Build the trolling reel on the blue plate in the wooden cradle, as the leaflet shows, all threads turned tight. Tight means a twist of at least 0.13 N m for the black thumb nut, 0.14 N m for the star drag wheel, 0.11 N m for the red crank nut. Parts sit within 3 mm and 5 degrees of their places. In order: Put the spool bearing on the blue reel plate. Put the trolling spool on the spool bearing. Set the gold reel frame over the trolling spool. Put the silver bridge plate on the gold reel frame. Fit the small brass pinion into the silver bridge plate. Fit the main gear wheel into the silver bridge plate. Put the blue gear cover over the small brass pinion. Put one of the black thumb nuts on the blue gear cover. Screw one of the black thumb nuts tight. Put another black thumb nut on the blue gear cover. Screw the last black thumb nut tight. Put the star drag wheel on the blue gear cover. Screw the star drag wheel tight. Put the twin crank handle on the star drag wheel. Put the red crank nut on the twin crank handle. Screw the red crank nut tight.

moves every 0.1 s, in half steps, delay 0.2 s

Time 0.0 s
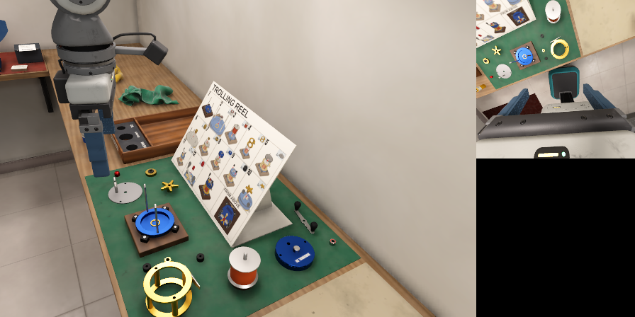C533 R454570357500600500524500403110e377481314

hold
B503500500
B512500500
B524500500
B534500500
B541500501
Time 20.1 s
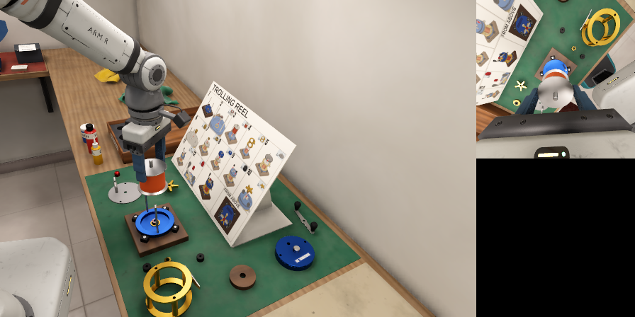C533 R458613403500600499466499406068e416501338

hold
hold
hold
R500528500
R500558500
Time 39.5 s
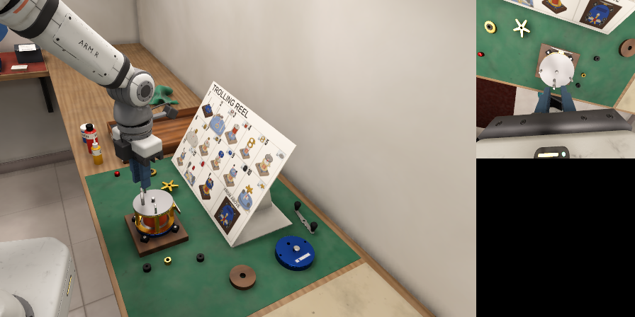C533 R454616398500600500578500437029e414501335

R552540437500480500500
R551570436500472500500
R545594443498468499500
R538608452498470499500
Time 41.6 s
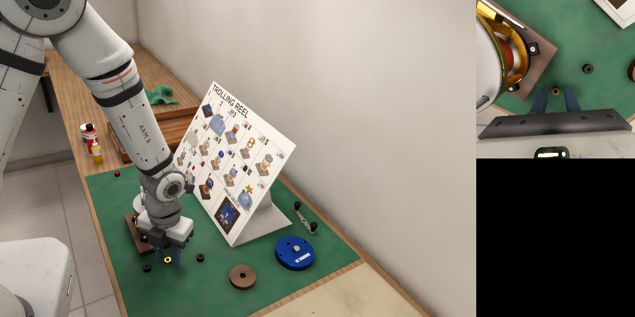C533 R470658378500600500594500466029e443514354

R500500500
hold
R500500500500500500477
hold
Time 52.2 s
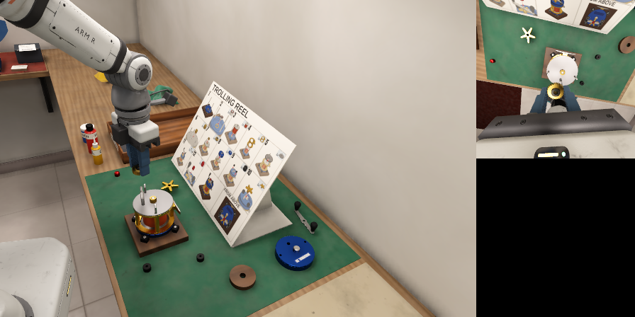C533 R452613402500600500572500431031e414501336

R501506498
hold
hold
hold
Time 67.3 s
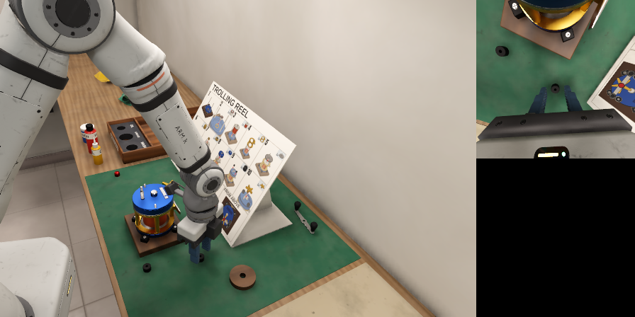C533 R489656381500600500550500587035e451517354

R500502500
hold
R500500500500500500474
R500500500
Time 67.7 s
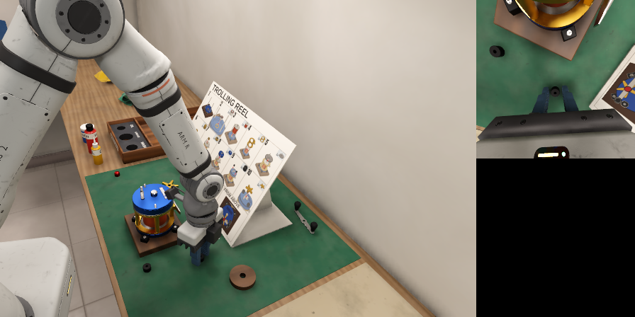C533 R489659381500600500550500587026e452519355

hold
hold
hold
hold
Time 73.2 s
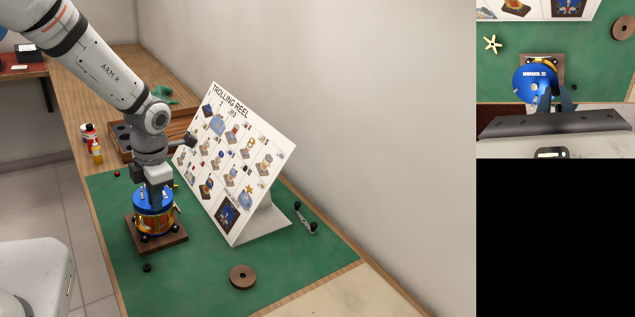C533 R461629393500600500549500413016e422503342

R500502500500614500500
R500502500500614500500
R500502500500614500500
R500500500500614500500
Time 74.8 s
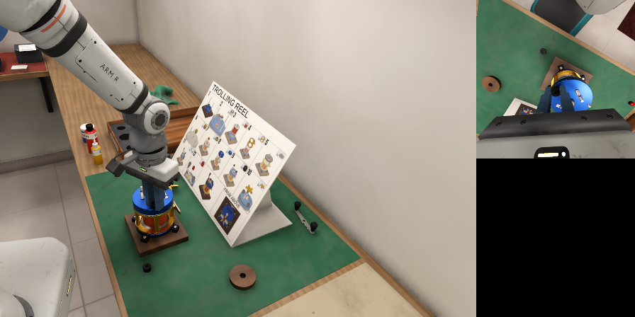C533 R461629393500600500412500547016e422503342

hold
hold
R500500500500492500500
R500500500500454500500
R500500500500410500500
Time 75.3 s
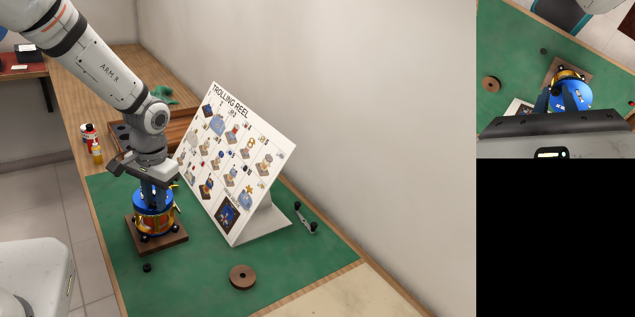C533 R461629393500600500412500547025e422503342

R500500500500386500500
R500500500500380500500
R500500500499380502500
R500500500499380502500
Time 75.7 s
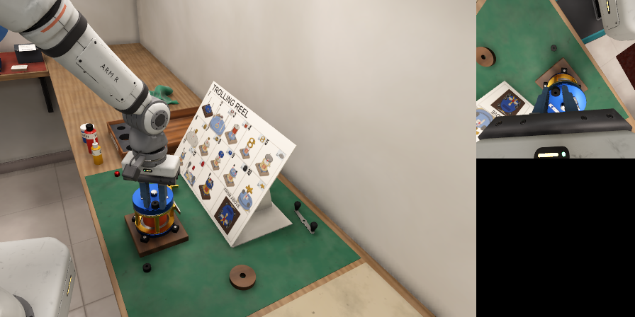C533 R461630393500600500400500498025e422503342

R500500500500380500500
R500500500500380500500
R500500500500380500500
R500500500500380500500
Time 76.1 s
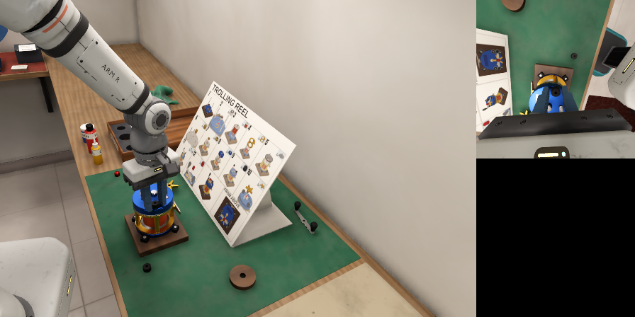C533 R461630393500600500434500425025e422503342

R501500498500380500500
R501498498500380500500
R500500500500380500500
R500500500500380500500
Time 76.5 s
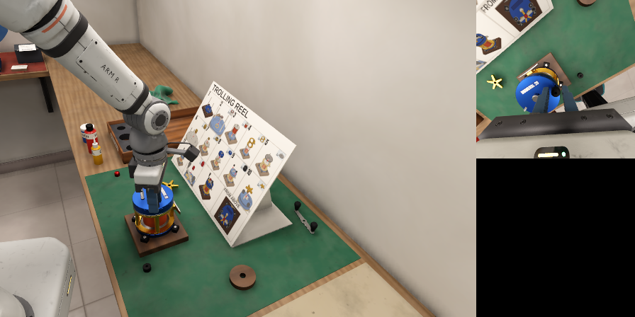C533 R461630393500600500512500401025e422503342

R498500499500380500500
R500498500500380500500
R500500500500380500500
R500500500500382500500
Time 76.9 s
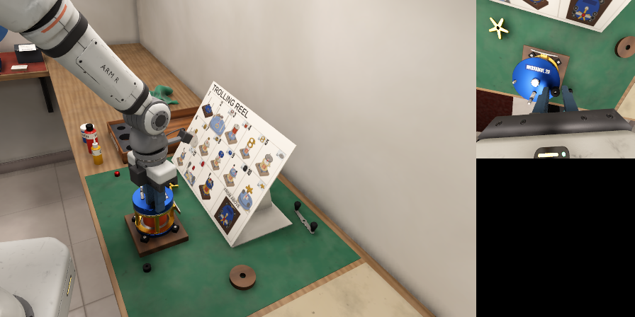C533 R461630393500600500582500442025e422503342

R500500500500382500500
R500498500500380500500
R500500500500380500500
R500500500500380500500
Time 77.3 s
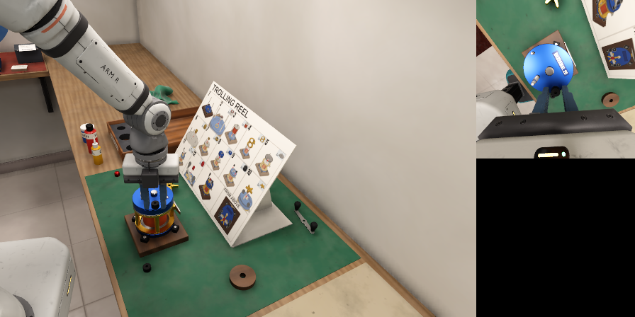C533 R461630393500600500595500531025e422503342

R500500500500380500500
R500500500500380500500
R500500500501380498500
R500500500501388498500
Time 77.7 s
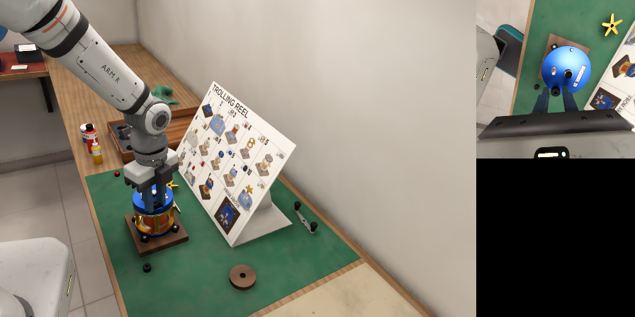C533 R461630393500600500549500587025e422503342

R500498500500426500500
hold
R500500500
R500500500500500500475
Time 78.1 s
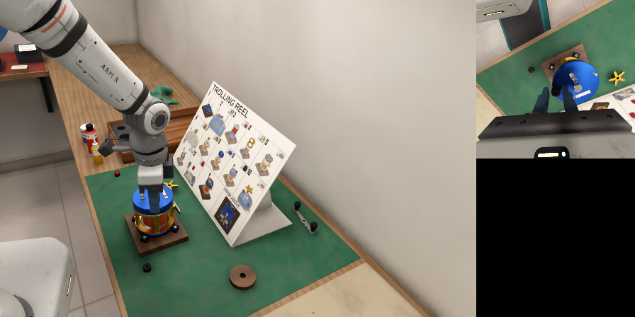C533 R461629393500600500478500597025e422503342

hold
R500500500
hold
R500500500500508500500
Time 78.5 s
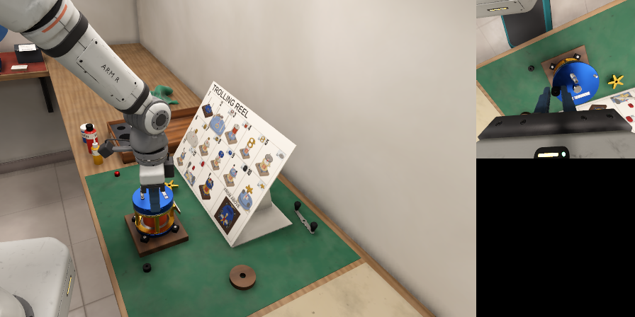C533 R461629393500600500477500597017e422503342

R500500500500546500500
R500500500500590500500
R500500500500614500500
R500500500500620500500
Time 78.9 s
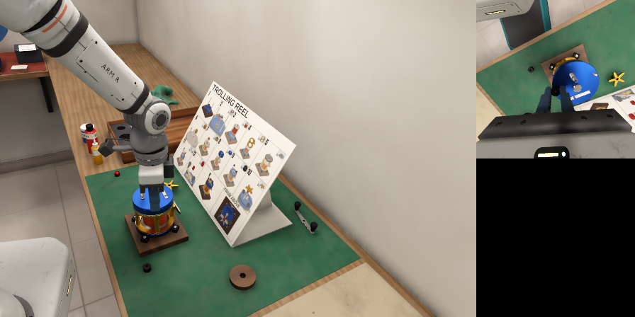C533 R461629393500600500497500600016e422503342

R500500500500620500500
R500500500500620500500
R500500500500620500500
R500500500500620500500
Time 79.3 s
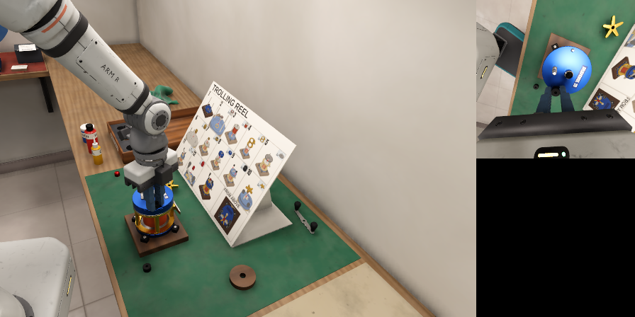C533 R461629393500600500564500577016e422503342

R500500500500620500500
R500500500500620500500
R500500500500620500500
R500500500500620500500
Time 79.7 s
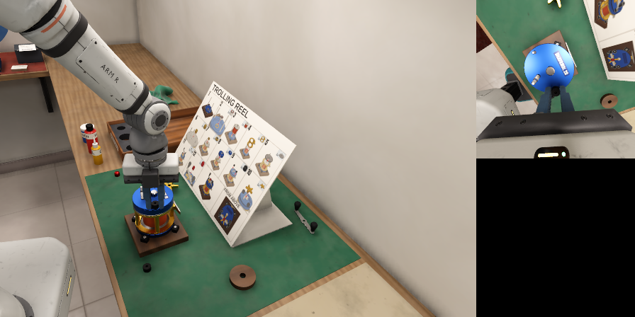C533 R461630393500600500600500504016e422503342

R500500500500620500500
R500500500500620500500
R500500500500620500500
R500500500500620500500
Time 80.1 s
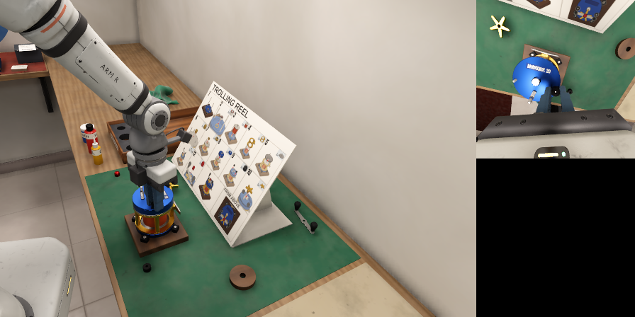C533 R461630393500600500562500421016e422503342

R500500500500620500500
R501500498500620500500
R501500498500620500500
R501500498500620500500
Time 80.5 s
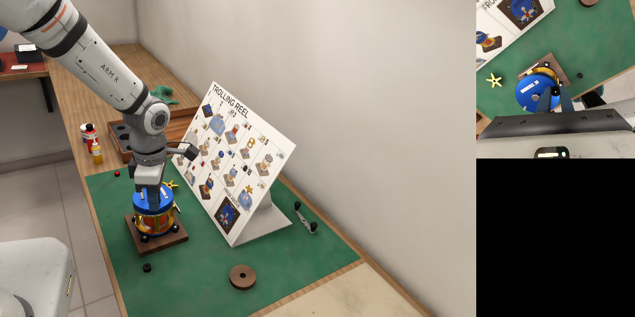C533 R461630393500600500494500400016e422503342

R501500498500620500500
R501500498500620500500
R501500498500620500500
R501500498500620500500
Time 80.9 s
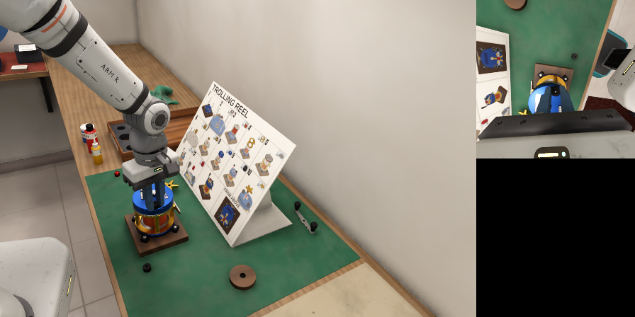C533 R461630393500600500422500438016e422503342

R501500498500620500500
R501498498500612500500
R501498498500574500500
hold
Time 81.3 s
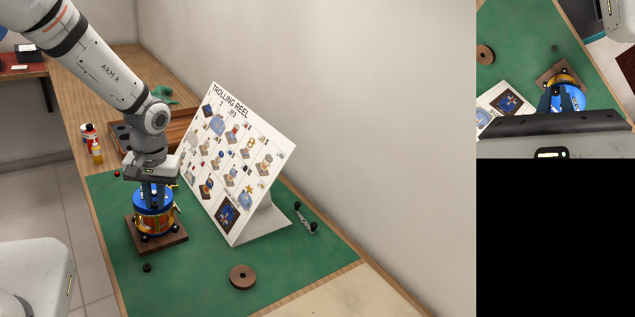C533 R461630393500600500401500516016e422503342

hold
R501498498500500500500
hold
R501498498500500500510
R501498498500498500509
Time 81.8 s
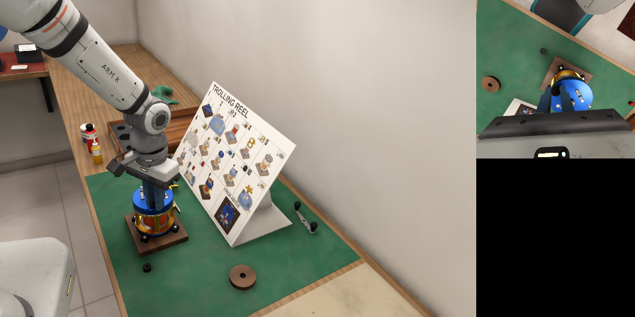C533 R461630393500600500412500548016e422503342

hold
hold
R500500500500500500500
hold
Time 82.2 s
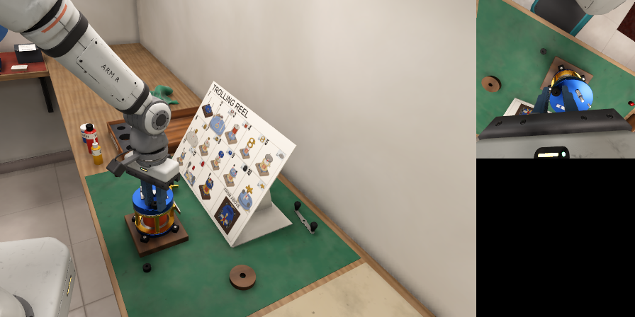C533 R462629393500600500412500547025e422503342

R500500500500476500500
R500500500500430500500
R499500502500394500500
R498500499500382500500
R498500499500380500500
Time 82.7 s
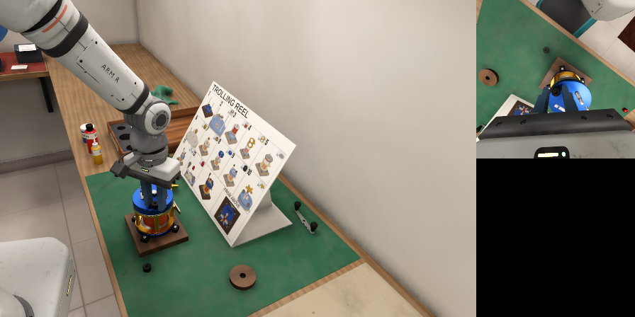C533 R462629393500600500404500529025e422503342

R500500500500380500500
R500500500500380500500
R500500500500380500500
R500498500500380500500
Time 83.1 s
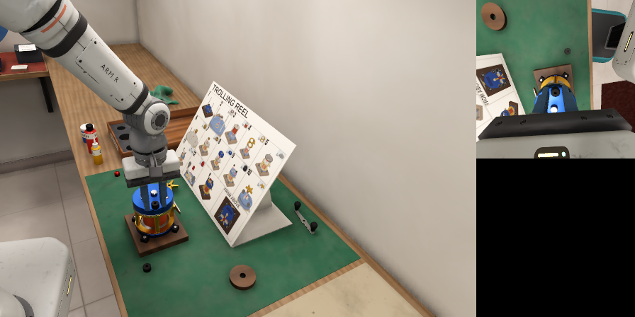C533 R461630393500600500420500440025e422503342

R500498500500380500500
R500500500500380500500
R500500500500380500500
R500500500500380500500
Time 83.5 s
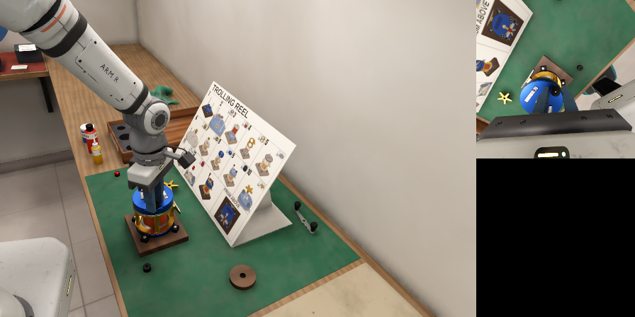C533 R461629393500600500481500402025e422503342

R500500500500382500500
R500500500500382500500
R500500500498380499500
R500500500498380499500
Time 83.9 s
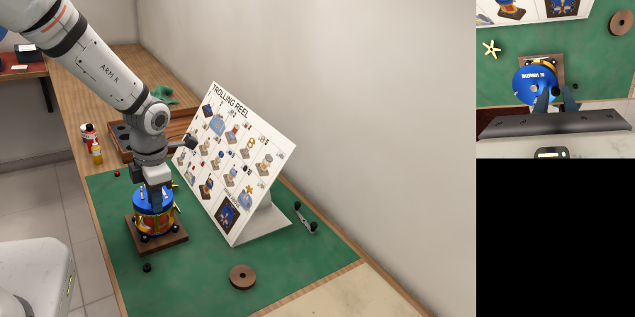C533 R461630393500600500560500420025e422503342

R500500500500380500500
R500500500500380500500
R501500498500380500500
R500498500500380500500
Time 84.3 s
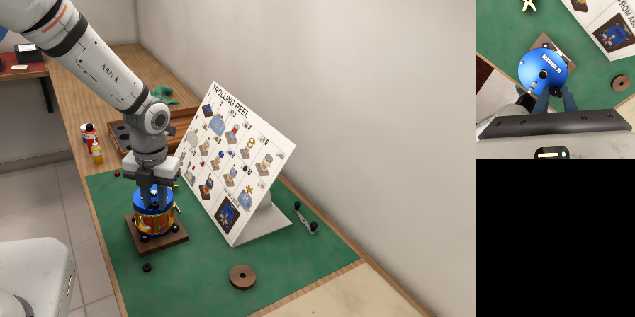C533 R461630393500600500600500501025e422503342

R500498500500380500500
R500500500500380500500
R500500500500380500500
R500500500500380500500
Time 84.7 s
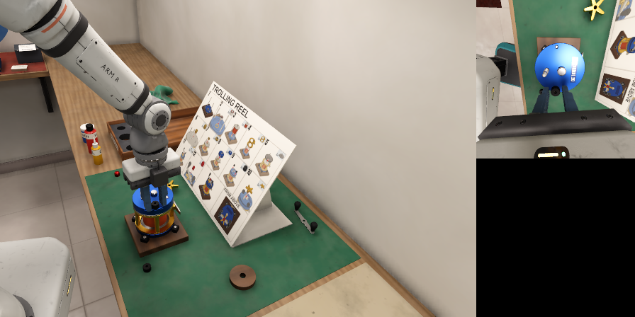C533 R461629393500600500566500575025e422503342

R500500500500380500500
R500500500500406500500
R500500500500450500500
hold
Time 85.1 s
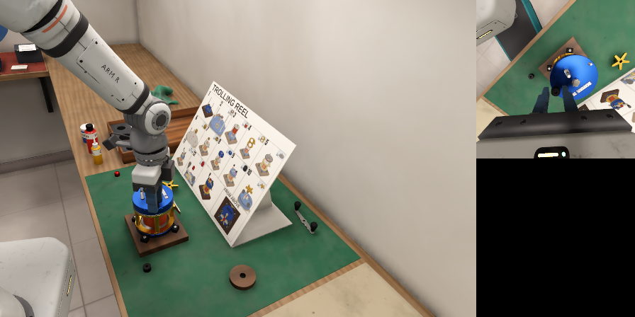C533 R461630393500600500490500599025e422503342

hold
R500498500500500500474
hold
R500500500
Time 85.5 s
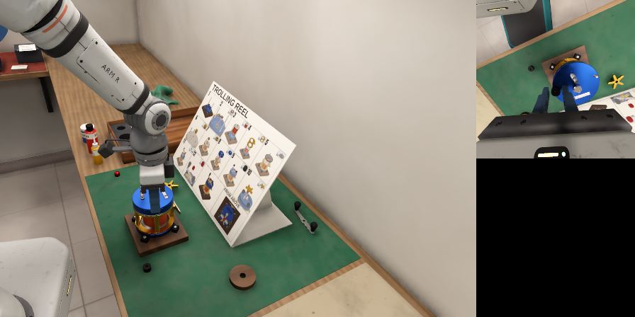C533 R461630393500600500477500597025e422503342

hold
hold
hold
R500500500500526500500
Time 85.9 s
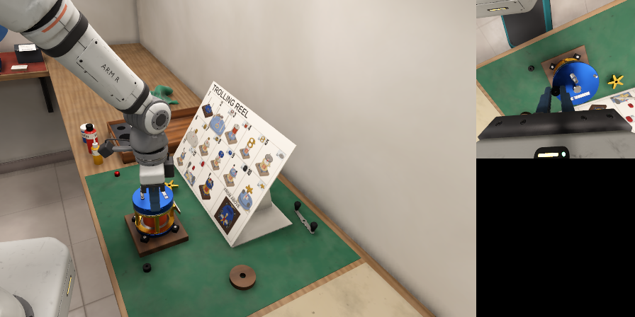C533 R461629393500600500477500597017e422503342

R500500500500570500500
R500500500500604500500
R500500500500618500500
R500500500500620500500
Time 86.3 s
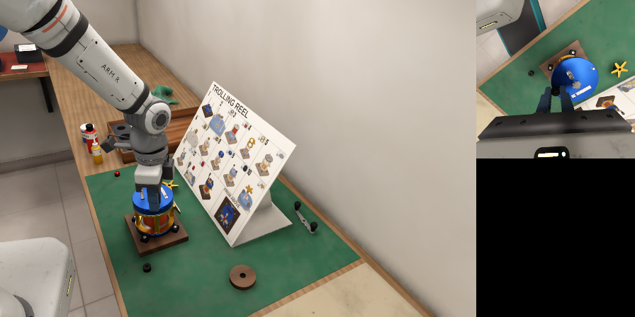C533 R461629393500600500517500598016e422503342

R500500500500620500500
R500500500500620500500
R500500500500620500500
R500500500500620500500
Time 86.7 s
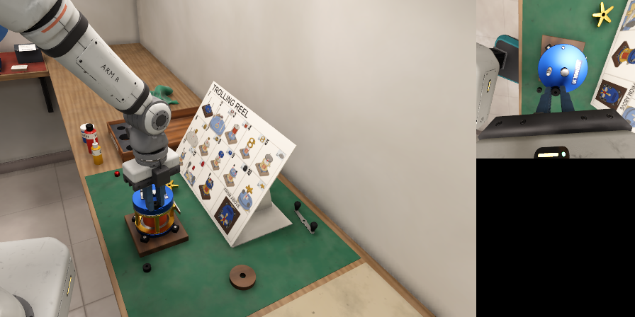C533 R461629393500600500585500553016e422503342

R500500500500620500500
R500500500500620500500
R500500500500620500500
R500500500500620500500
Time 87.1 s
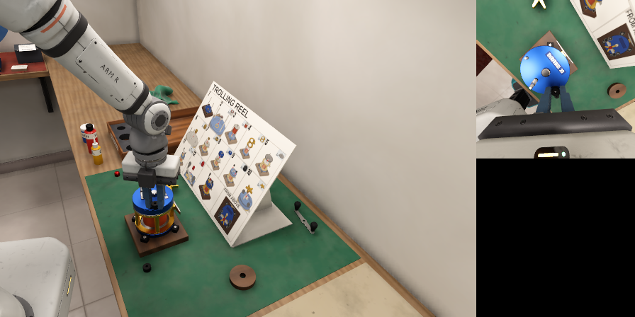C533 R461629393500600500596500473016e422503342

R500500500500620500500
R500500500500620500500
R500500500500620500500
R500500500500620500500
